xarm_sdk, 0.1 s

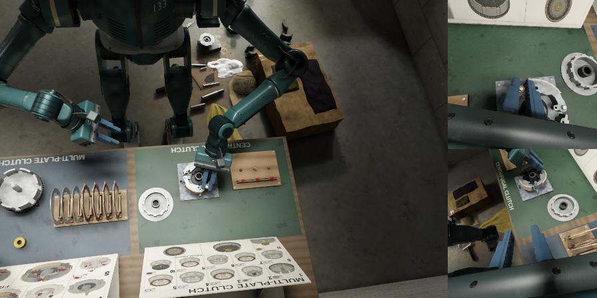R 418 -94 1026, 10 66 -75, 99 -14 1, 29. L 551 170 884, 63 -21 -75, -31 -95 1, 11. Base. Camera 870 34 2036, -35 17 -92, 13 98 13
right.set_servo_cartesian([417.7, -94.1, 1025.7, 179.3, -41.7, 82.3])
right.set_gripper_position(222)
left.set_servo_cartesian([550.9, 170.0, 883.9, 179.1, -41.3, -17.3])
left.set_gripper_position(84)
base.move(0.0, 0.0, 0.0)

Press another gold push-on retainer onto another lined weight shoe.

right.set_servo_cartesian([419.3, -94.0, 1024.8, 179.5, -41.7, 82.2])
left.set_servo_cartesian([550.4, 170.1, 868.8, 179.0, -40.2, -17.3])
left.set_gripper_position(0)
base.move(0.0, -0.1, 0.0)
